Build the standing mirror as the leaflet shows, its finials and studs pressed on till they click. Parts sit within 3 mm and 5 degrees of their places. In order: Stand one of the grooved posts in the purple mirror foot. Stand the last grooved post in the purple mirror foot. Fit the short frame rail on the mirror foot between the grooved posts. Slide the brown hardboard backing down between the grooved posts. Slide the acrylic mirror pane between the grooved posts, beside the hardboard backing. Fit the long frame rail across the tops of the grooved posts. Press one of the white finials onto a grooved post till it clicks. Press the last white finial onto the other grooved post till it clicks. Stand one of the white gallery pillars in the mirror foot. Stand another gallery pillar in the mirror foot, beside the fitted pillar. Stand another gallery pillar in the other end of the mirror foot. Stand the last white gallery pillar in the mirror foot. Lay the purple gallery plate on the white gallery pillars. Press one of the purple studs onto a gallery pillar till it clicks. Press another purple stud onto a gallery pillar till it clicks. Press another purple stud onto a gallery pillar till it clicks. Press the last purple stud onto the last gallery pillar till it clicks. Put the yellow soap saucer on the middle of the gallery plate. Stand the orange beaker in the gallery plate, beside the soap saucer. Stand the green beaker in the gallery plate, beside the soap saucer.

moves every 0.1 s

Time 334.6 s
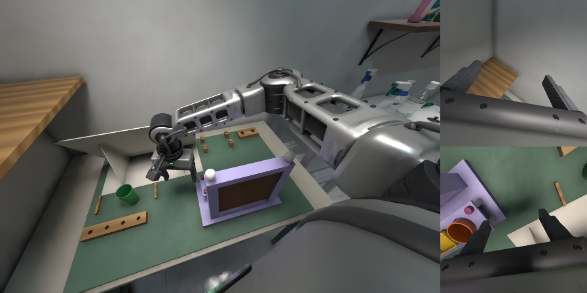C546 R460608320500600501400500497085e528535334 L404439323435545561568500573110e427461237 E471546

R447504494511468502500
R446504494511469504500
R445504494510469505500
R445504493509468506500
R447504493508469507500
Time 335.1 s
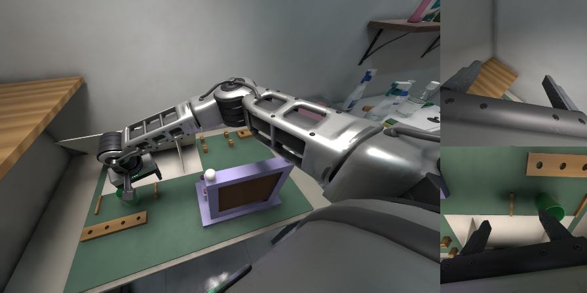C546 R430610316488598517420500440085e504536323 L404439323435545561568500573110e427461237 E471546

R451505493507472508500
R461508494506477507500
R474510496504483505500
R487509499502490504500
R496505500
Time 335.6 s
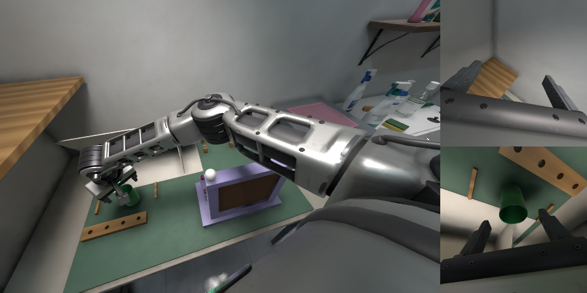C546 R412614313471594518448500414085e496540315 L404439323435545561568500573110e427461237 E471546

hold
hold
hold
R498509501
R497517503
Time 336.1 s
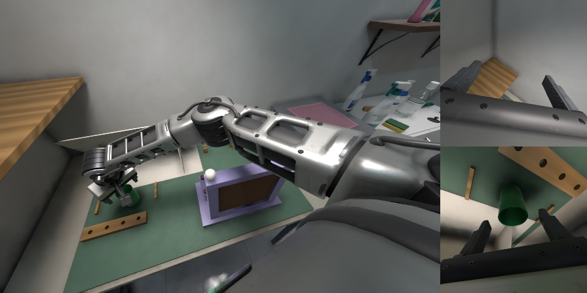C546 R411617313471594518448500414085e495541314 L404439323435545561568500573110e427461237 E471546

R497517503
R497512502
R498507501
hold
R500500500
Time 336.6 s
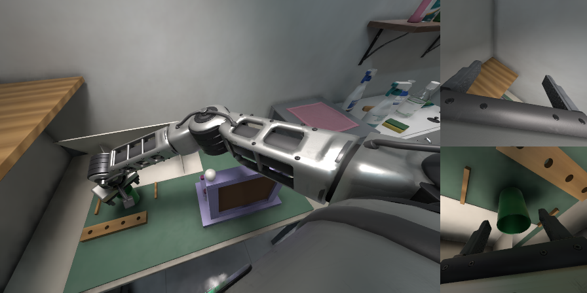C546 R410621314470594518448500414085e494545312 L404439323435545561568500573110e427461237 E471546

R500500499500500500466
hold
hold
hold
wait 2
R500488500
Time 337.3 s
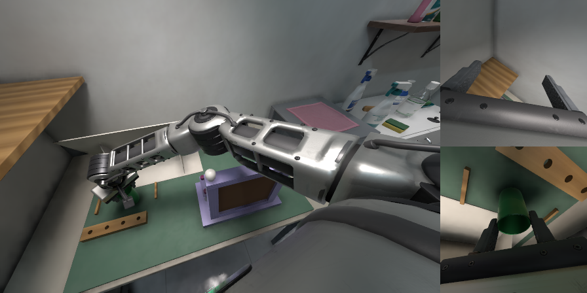C546 R410621314470594518448500414054e494545312 L404439323435545561568500573110e427461237 E471546

R500475500
R500462501
R500453501
R500448500
R500447500499501499500
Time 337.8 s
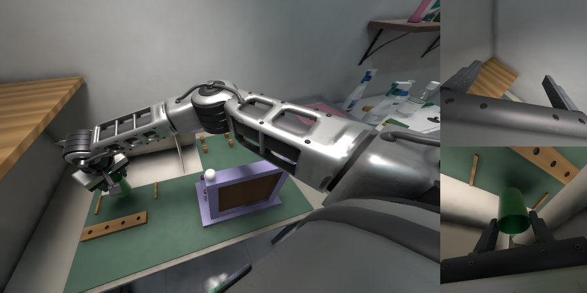C546 R410600314470594518448500414054e496532317 L404439323435545561568500573110e427461237 E471546

R503450502499506499500
R508456506500512500500
R520470511500519500500
R532485517500525500500
R542497522500530500500
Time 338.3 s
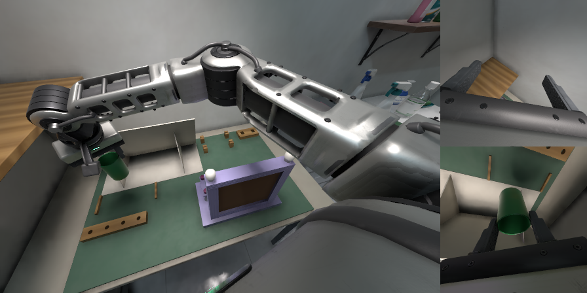C546 R419580319477594525427500432054e502520321 L404439323435545561568500573110e427461237 E471546

R547503524500532500500
R548505525500533500500
R549505524500534500500
R550505522500534499500
R551504520500533499500
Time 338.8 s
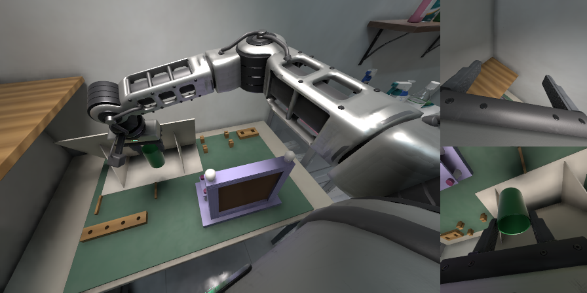C546 R445582332496594534401500488054e517518330 L404439323435545561568500573110e427461237 E471546

R551504517500533500500
R552505513500533500500
R553505510500533499500
R553505507500533499500
R553504503500533500500
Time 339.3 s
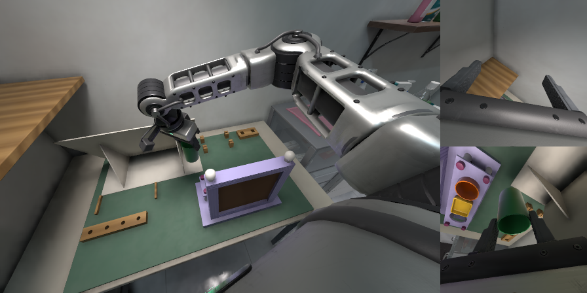C546 R471584340515594531410500543054e535519335 L404439323435545561568500573110e427461237 E471546

R554504500500533500500
R554504497500534500500
R553505494500534500500
R552504492500533499500
R552504491499533499500
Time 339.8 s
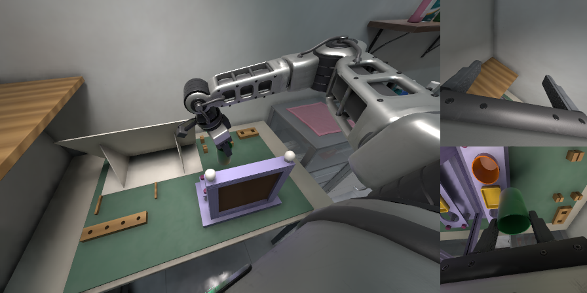C546 R504587338531594514459499591054e557521335 L404439323435545561568500573110e427461237 E471546

R551505491499533500500
R548507491500532500500e543502486
R539515492500529499500
R527522495500525499500
R514524497500516499500
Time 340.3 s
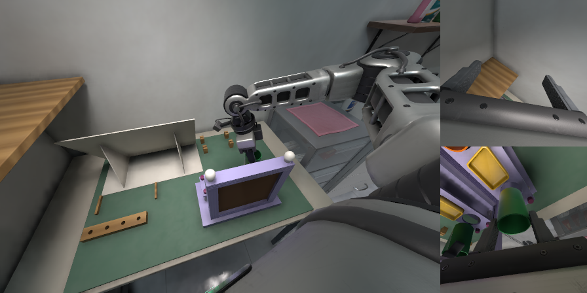C546 R527594334534594495515500599054e577525329 L404440323435545561568500573110e427461236 E471546

R505519499500508500500
R501510500
hold
R499500500
hold
